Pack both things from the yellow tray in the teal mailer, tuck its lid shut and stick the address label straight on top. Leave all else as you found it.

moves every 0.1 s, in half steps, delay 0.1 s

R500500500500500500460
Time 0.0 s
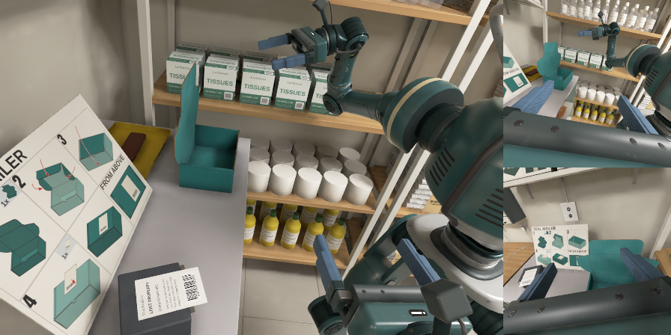C535 R514553438407530478475493597110e585595493 L547576320490507599599504510110e614614269

R492524513499502494460
R478560536499508484460
R468584554500510478500
R469590556500510478500
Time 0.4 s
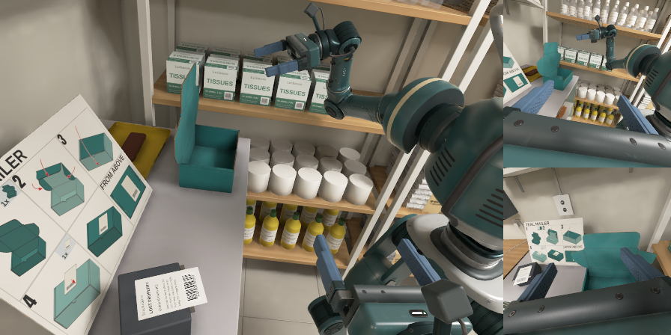C535 R511561443409536481478495598110e587598493 L547576320490507599599504510110e614614269

R471590556500512478460
R471590556502512475460e528520497
R469590556502512475460e524512500
R469590556500512476460e520508501
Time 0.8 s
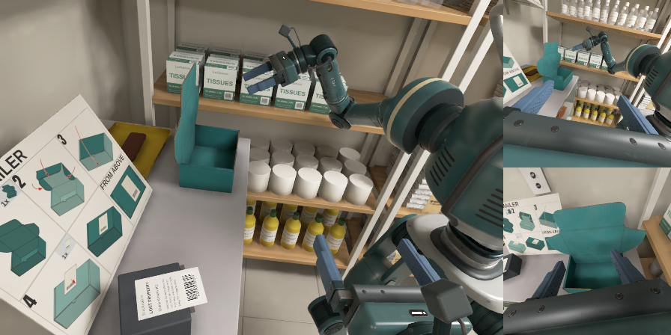C535 R505581455415552489485498599074e593606491 L547576320490507599599504510110e614614269

R470588554500510476464e516506501
R472588553500510478500e512500502
R470588554500512478500
R471590556500512476500
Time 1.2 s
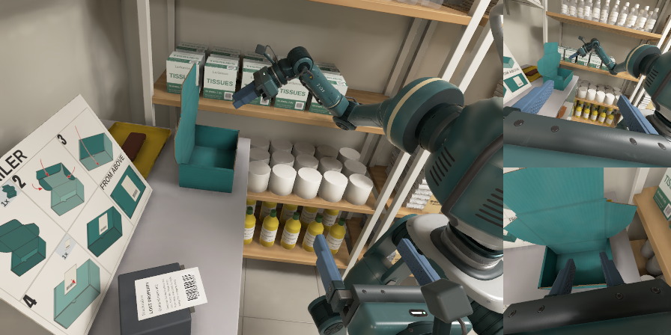C535 R499600467425566495493500600038e597607491 L547576320490507599599504510110e614614269

R471586556500510478500
R472586553500510478500
R480564540501508484500
R491528520501504492500
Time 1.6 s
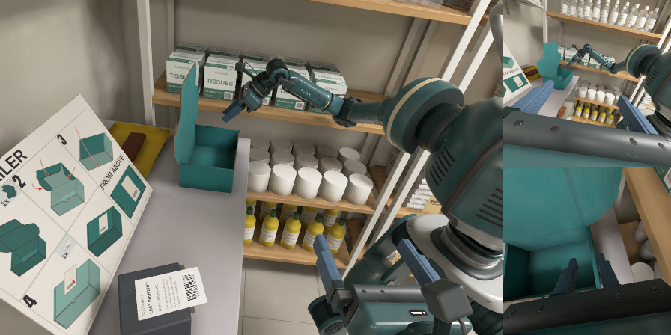C535 R493619478437578500501500600033e595605492 L547576320490507599599504510110e614614269

hold
hold
hold
hold
R490522500
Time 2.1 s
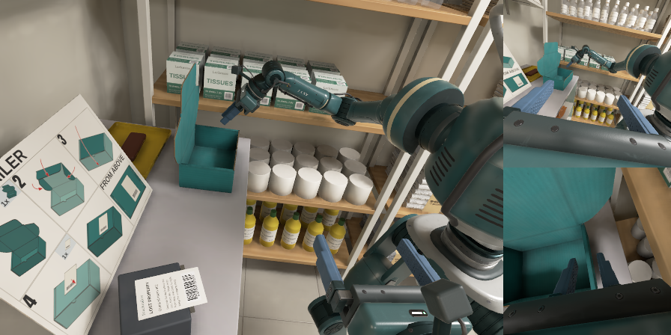C535 R492620480439579501502500600033e595604492 L547576320490507599599504510110e614614269

R480544499
R478548500
R480540499
R480536501
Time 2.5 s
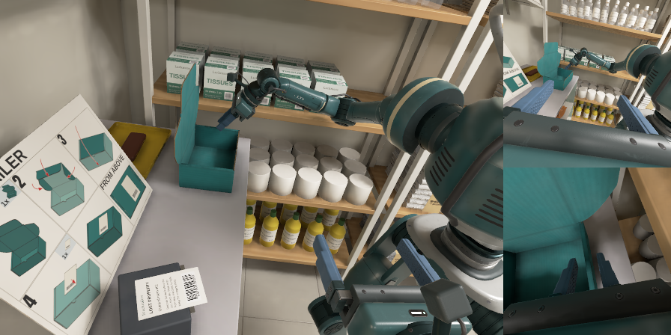C535 R489627480439579501502500600033e594605492 L546576320490507599599504510110e614614269

R480530501
R488518500
hold
hold
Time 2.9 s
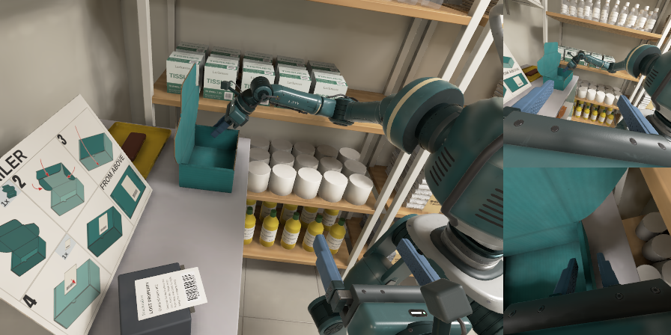C535 R485634480439579501502500600033e592605491 L546576320490507599599504510110e614614269

R502502500500500500466
R500502500
hold
hold
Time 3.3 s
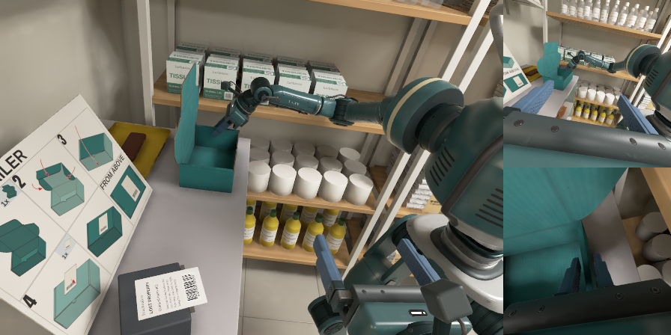C535 R485634480439579501502500600019e592605491 L547576320490507599599504510110e614614269

hold
hold
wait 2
R501496467
R499494431
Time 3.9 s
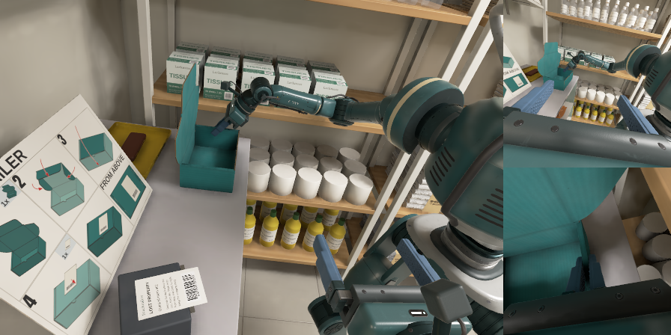C535 R485634480439579501502500600009e592605491 L547576320490507599599504510110e614614269

R497496409
R496498403
R495498399498496500500
R495498399498494500500
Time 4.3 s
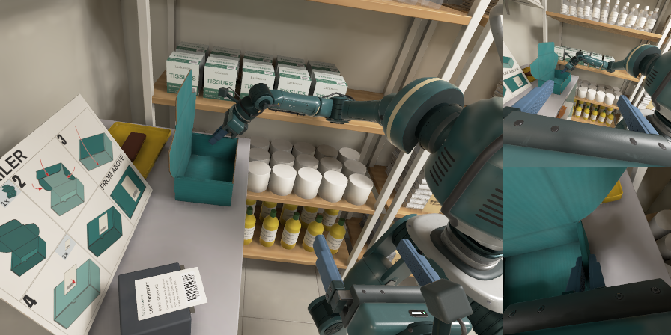C535 R485633462439579502502499600009e586603490 L547576320490507599599504510110e614614269

R493498400498492500500
R491500400498492500500
R487500399498488500500
R485500397498486500500
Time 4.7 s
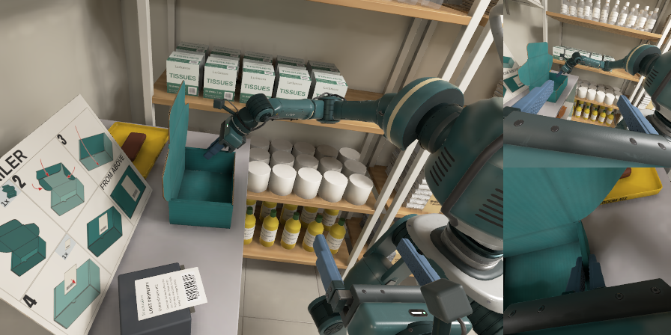C535 R483633441439579499497499600009e576603486 L547576320490507599599504510110e614614269

R482500402498482500500
R480500406498480500500
R480502418500480500500
R485504434500484500519
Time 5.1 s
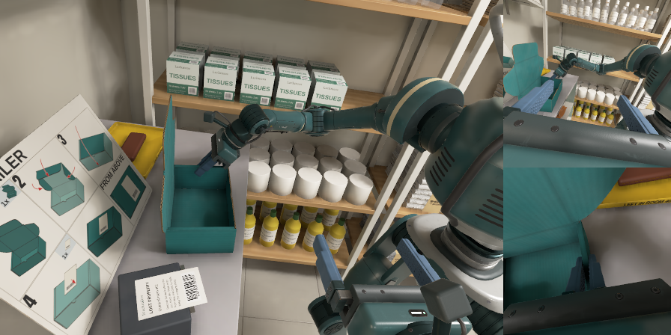C535 R479633420439579491485500599009e566610474 L547576320490507599599504510110e614614269

R491504461498490500500
hold
hold
R500494502
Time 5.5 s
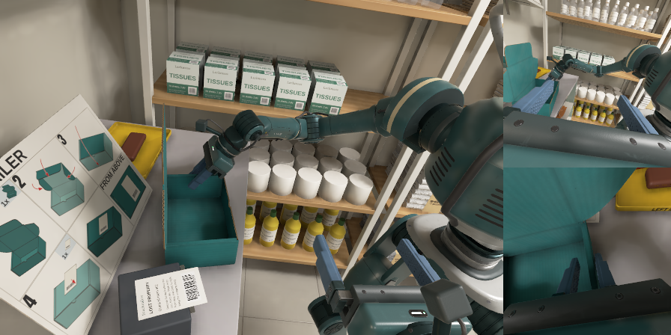C535 R477634411440579486477500597028e562613468 L547576320490507599599504510110e614614269

R500460502
R501426506500496500540e482480499
R506428521502488500540
R510454537502478500540
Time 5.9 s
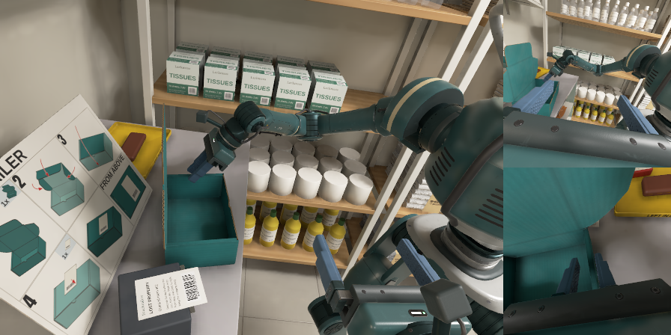C535 R477626411440579485476500597030e560610468 L547576320490507599599504510110e614614269

R512476549500470500540
R513490557498466500500
R514494559500464500500
R516494558500464500500
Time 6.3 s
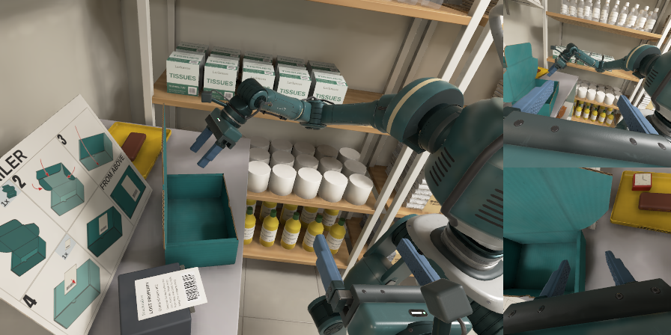C535 R480619421445579474457500590066e565603478 L547576320490507599599504510110e614614269

R516494558500464500500
R516494558500462500500e531480527
R516492560500462500500e523488518
R518494560500464500500e518494513
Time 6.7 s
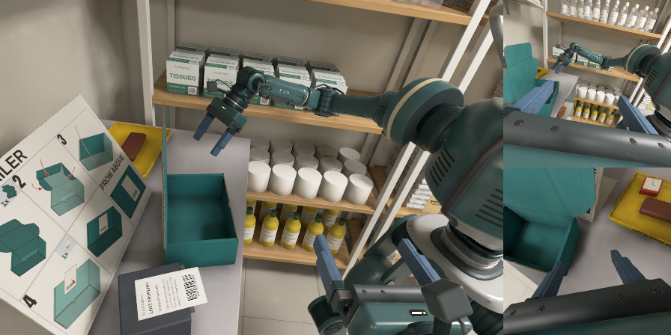C535 R483618433454579459434500575079e573597487 L547576320490507599599504510110e614614269

R518496560502464500500
R515496556502466500500
R510496535500478500500
R504498512500492500500
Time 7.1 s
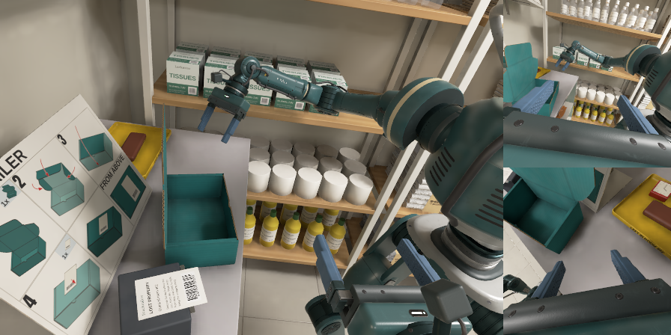C535 R487616446466579449417500556079e576595489 L547576320490507599599504510110e614614269

hold
hold
hold
B505496501
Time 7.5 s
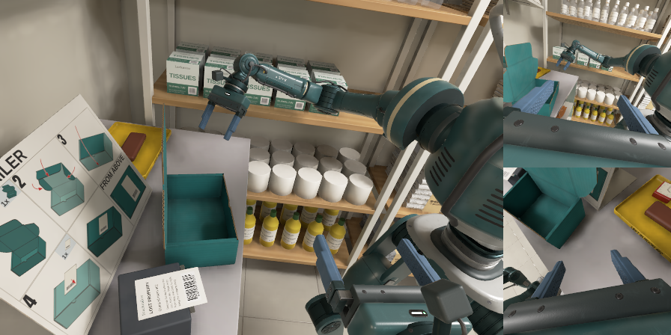C535 R487616448468579447415500552079e576595489 L547576320490507599599504510110e614614269

B512490503
B521483506
B529476508
B536471510
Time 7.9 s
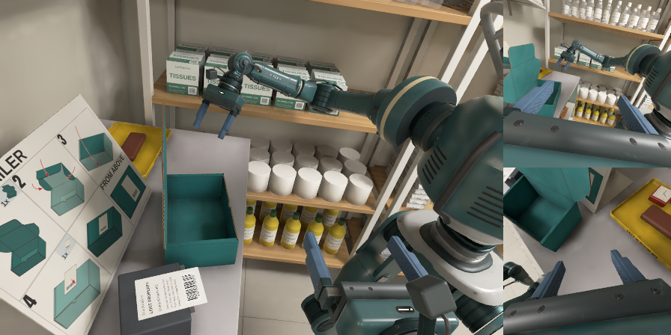C535 R481616448468579447414500552079e569595490 L542575321489507599599504511110e609614270

B540468510
B542467511
B541467511
B539469511
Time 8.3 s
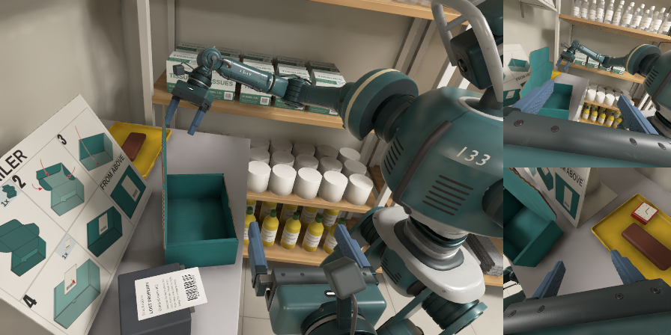C535 R458616449470579446413500549079e545595494 L523576324486507599599504514110e592614275

B535472509
B529477508
B521483506
B512490504
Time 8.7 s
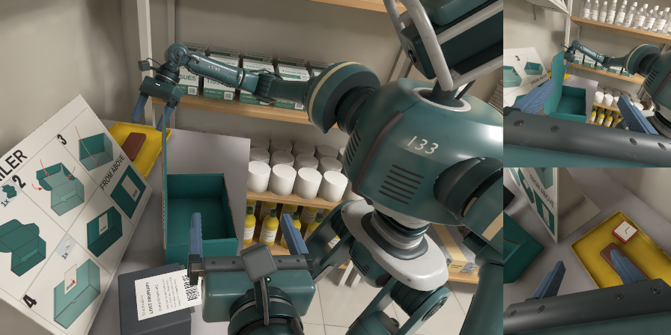C535 R437616449472579445412500547079e523595496 L505576326483507598599504517110e576614279

hold
hold
R491514517508486499500 B500500500
R479532536514472497500
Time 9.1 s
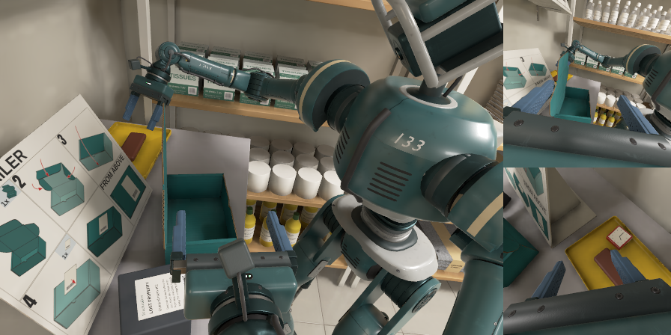C535 R433616449472579445411500546079e518595497 L502576326482507598598504517110e573614279

R472540547516468497500
R476538546516468497500
R478536544518468496500
R474538545518468496500
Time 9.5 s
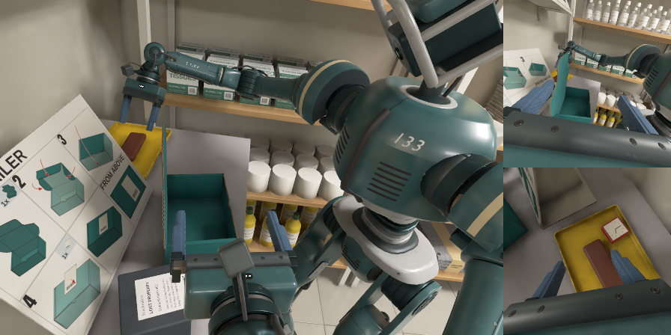C535 R428623457486585449403499525079e510592492 L502576326482507598598504518110e573614279

R474540545518468496500
R478536542516470497500
R486522525510480499500
hold
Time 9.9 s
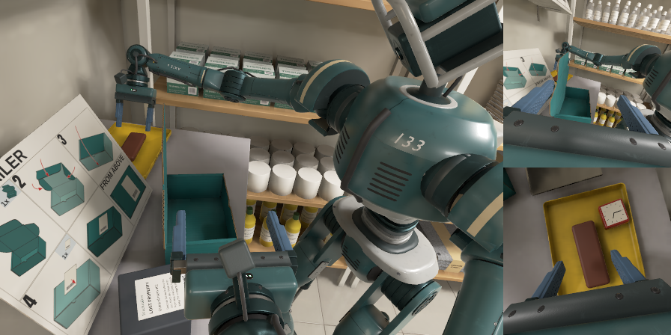C535 R423631466499590457400500501079e498590480 L502576326482507598598504518110e573614279

hold
R500500502
R500504500
R499522490
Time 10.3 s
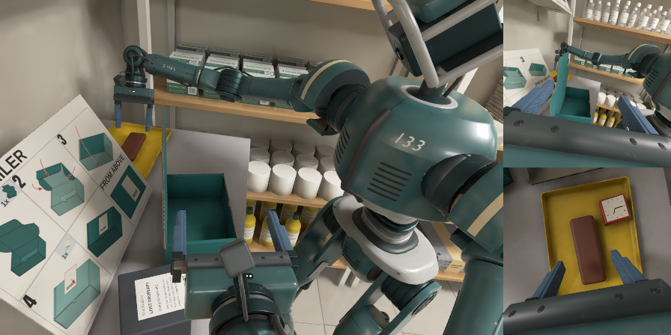C535 R423632468501591459400500498079e496589478 L502576326482507598598504518110e573614279

R498540480
R500546476
R500542480
R500538482
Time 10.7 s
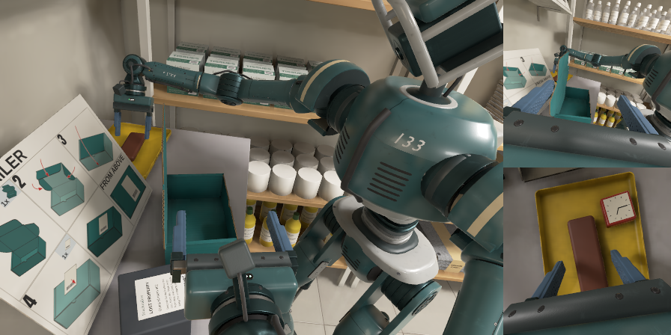C535 R422639464501591459400500498079e497593478 L502576326482507598598504518110e573614279

R501536484
R499522490
hold
R500500500
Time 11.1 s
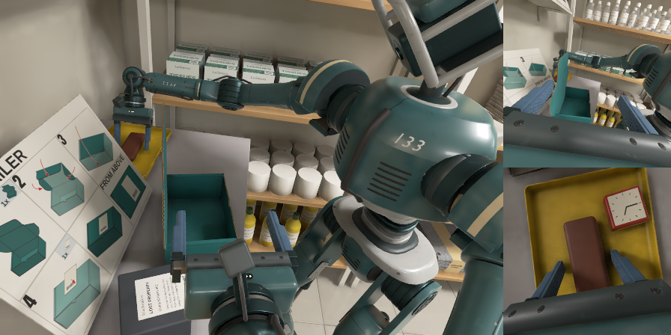C535 R423646461501591459400500498079e497596476 L502576326482507598598504517110e573614279

R500500500502500500460
R500500500502500500460
R500500500500500500460
R500500502500500500460
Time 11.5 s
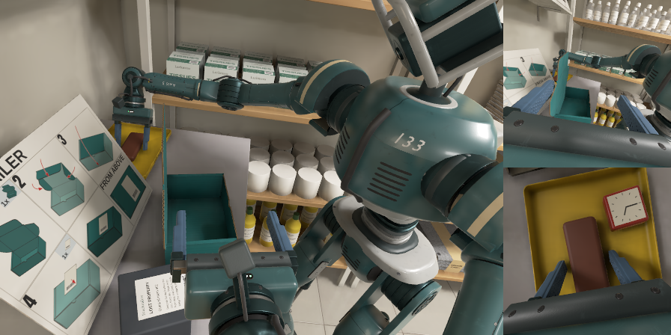C535 R422646461501592460400500498068e497596476 L502576326482507598598504517110e573614280

R500500502500500500460
R500500500500500500490
R500500500500500500490
R500500500500500500490
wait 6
R503470494498500498500
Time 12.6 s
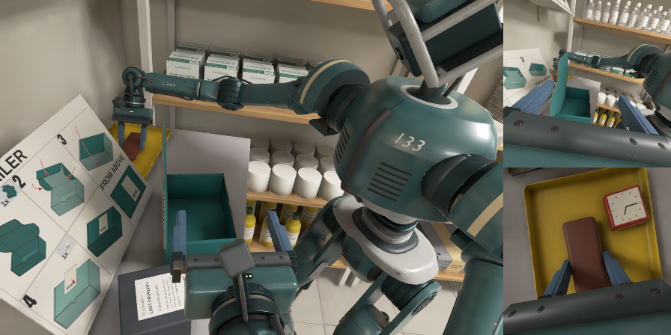C535 R423646461501591459400500498054e497596476 L502576326482507598598504518110e573614279

R511440485492502497500
R521418470484504495500
R534414455475504492500e518502522
R539412446473502492500
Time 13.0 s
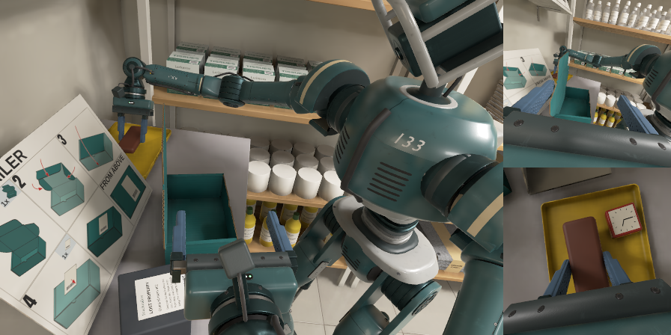C535 R425636458502589454400502500054e499594479 L502576326482507598598504517110e573614279

R541414446473500492500
R543412448473498494500
R548412450476498496500e523484532
R552414455478494500500e532478539
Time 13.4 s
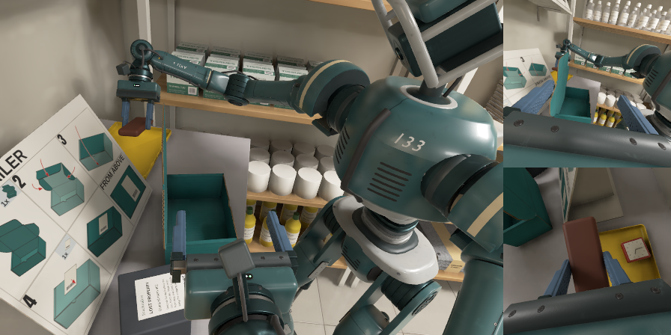C535 R433617446505578438400506500054e503594484 L502576326482507598598504517110e573614279

R559418461482492504500e531482537
R569426466487488507500
R580438469493484509500
R590456472499482508500e541492532
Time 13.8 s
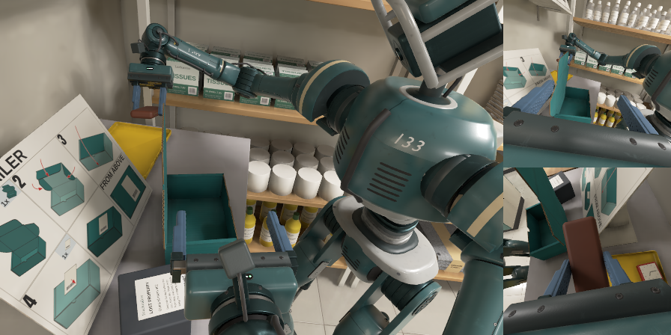C535 R446600438507571430400503494054e510590493 L502576326482507598598504517110e573614279

R598476471503482508500e534514519
R597496463506484503500e527532508
R592512456510488499500
R581524444512490497500
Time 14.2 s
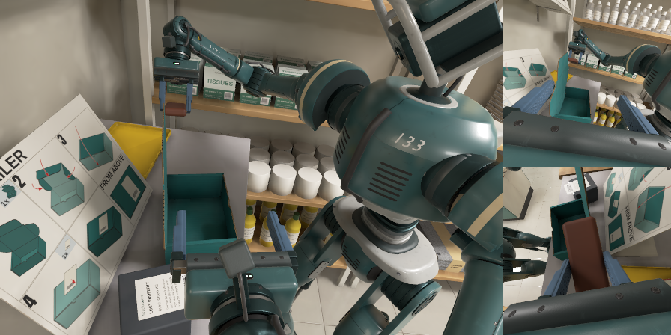C535 R466594431511573432402498482054e517592497 L502576326482507598598504517110e573614280

R570534435514494497500
R556542427514496497500
R543546422514498499500
R531546423514500501500e469464491
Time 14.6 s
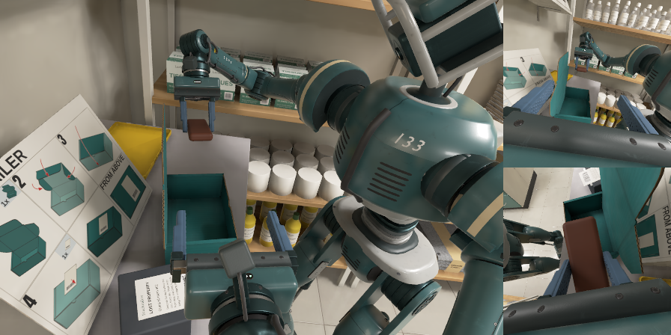C535 R481601418516579441403502477054e518593498 L502576326482507598598504517110e573614279

R520546428512502503500e459504470
R511548425512502505500e447546443
R507554419515500507500e441566421
R502556413517500509500
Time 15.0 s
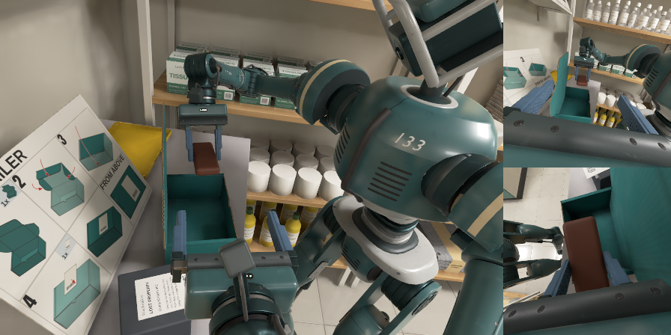C535 R486611402515585450403504477054e510593491 L502576326482507598598504518110e573614280

R498556414517502511500
R498540436511502509500
R499518472505500506500
hold
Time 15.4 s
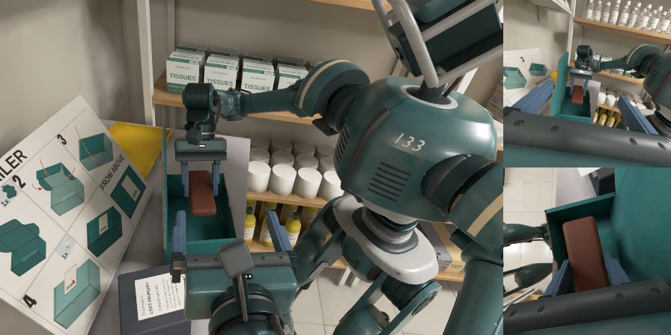C535 R487622385509591460402500478054e499604473 L502576326482507598598504518110e573614279

hold
R498504500
R498528498
R498554500
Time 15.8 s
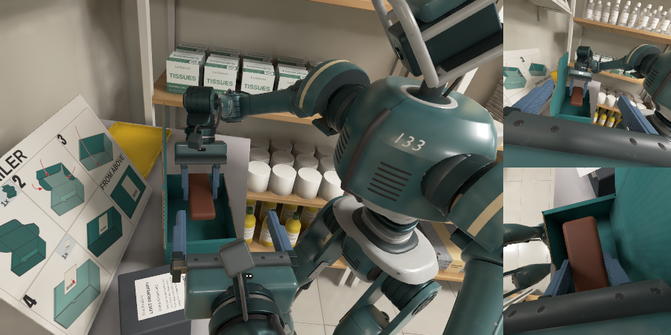C535 R486623384508591460403499478054e499605472 L502576326482507598598504518110e573614280

R500566500
R498566500
R498562500
R500554502
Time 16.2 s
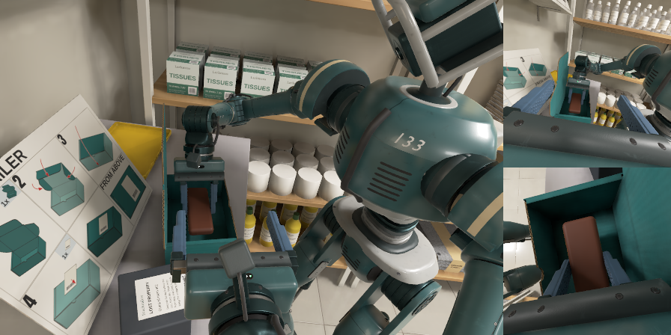C535 R486636384509591460403500478054e503608474 L502576326482507598598504518110e573614280

R500542500
R500532500500500500513
R500518500
hold
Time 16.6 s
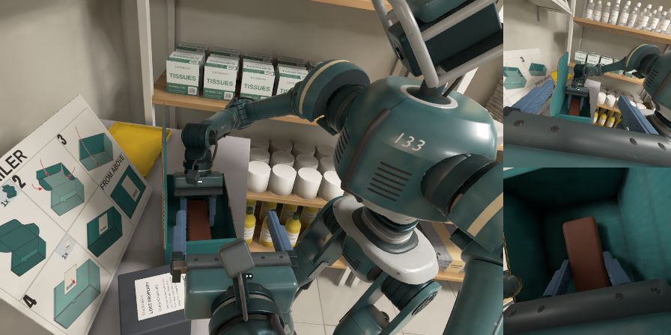C535 R486646384509591460403500478055e505611476 L502576326482507598598504518110e573614280

hold
hold
hold
R499456508
R497412514
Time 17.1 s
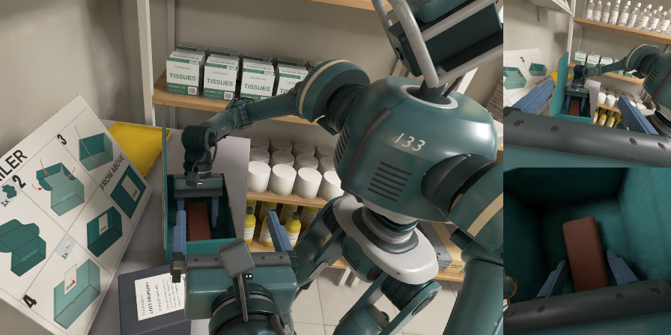C535 R486646384509591460403500478067e506611476 L502576326482507598598504518110e573614280

R498394518
R500398520498504498514
R506402520494512499500
R512408521492520499500e498470520
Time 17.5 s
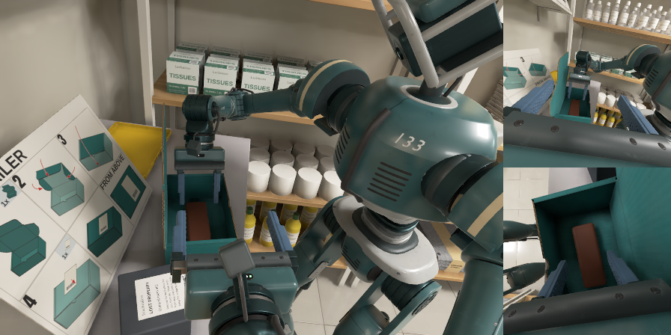C535 R486626388508591459402499479068e502603477 L502576326482507598598504518110e573614280

R514414525490528497500
R509418529488532497500
R495424537486534497500
R484432544486534495500
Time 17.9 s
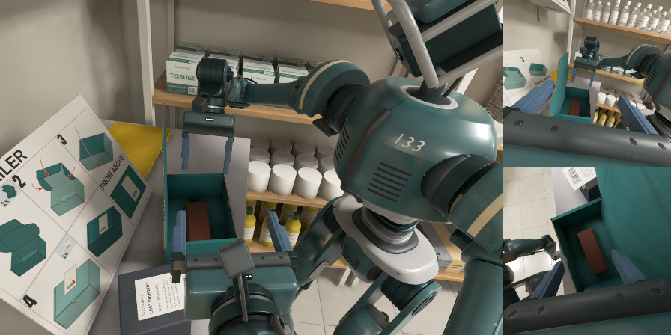C535 R488607393501588452400500498081e503596484 L502576326482507598598504517110e573614279

R472440549488534495500
R460444552490534497500e545448554
R449452555490534497500e542462540
R439462558492536499500e528498522
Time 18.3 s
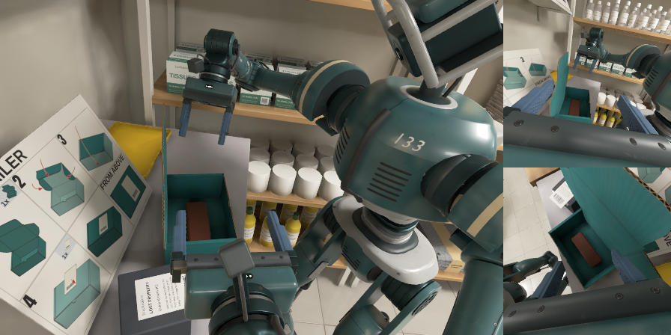C535 R482593404489583445403503524081e511584495 L502576326482507598598504517110e573614279

R431474560492536499500e514524503
R423484561494536501500
R417498560496538500500
R413508556498538502500
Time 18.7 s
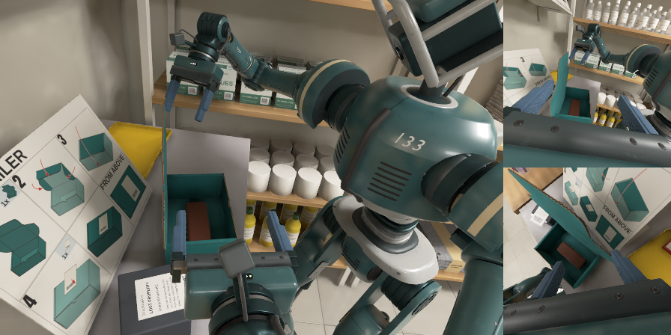C535 R468587416476580445413507548081e516586498 L502576326482507598598504518110e573614280

R410520552500538504500
R410532548501538506500
R411544542503536506500
R413554536503536508500
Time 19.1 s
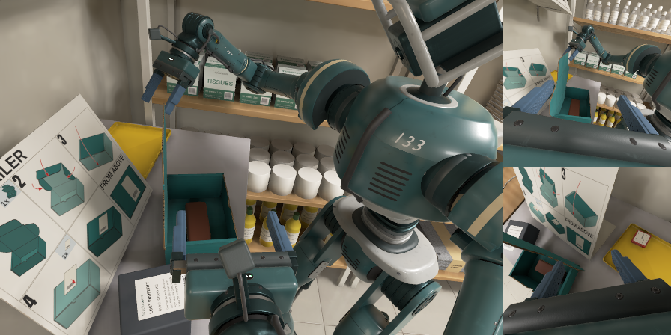C535 R449591428460578453429506570081e516589498 L502576326482507598598504518110e573614280

R419564531503538508500
R424572527505538508500
R428578525505536508500
R434584522503536508500
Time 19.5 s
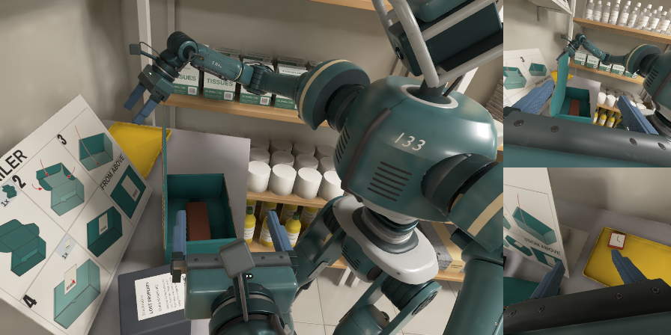C535 R432604435445577468451501587081e516590497 L502576326482507598598504518110e573614280

R440590524503536506500
R446592523501538506500
R450594527498538504500
R456588528496534502500
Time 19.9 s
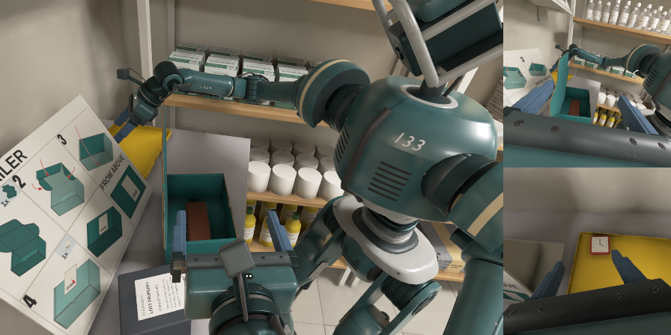C535 R419622441436575485476499597081e513598492 L502576326482507598598504518110e573614280

R474556518498520502500
hold
R500502498
hold
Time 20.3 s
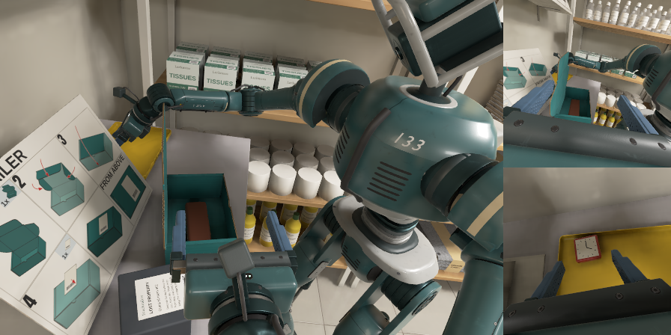C535 R413634445433574494491500600081e513605488 L502576326482507598598504518110e573614280

hold
hold
R484516497500502500500
R468534497
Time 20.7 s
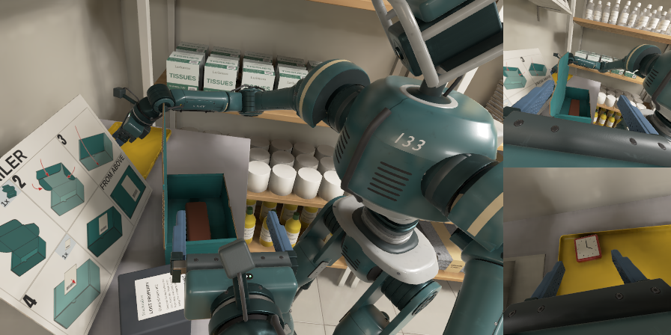C535 R413634445433574494491500600081e513605488 L502576326482507598598504518110e573614280

R464538497500502500500
R470532497
R472530497
R474528498
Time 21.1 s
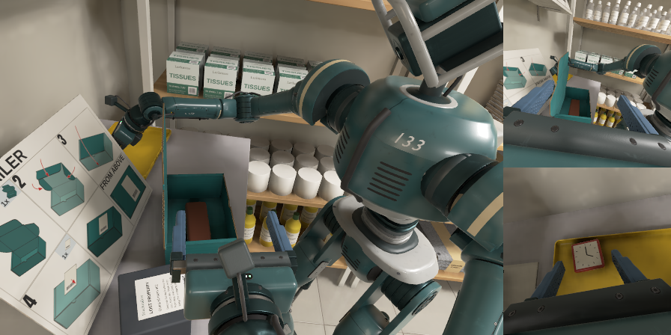C535 R407641444433574495493500600081e509609481 L502576326482507598598504518110e573614280

R484518499
hold
hold
R502500502500500500460
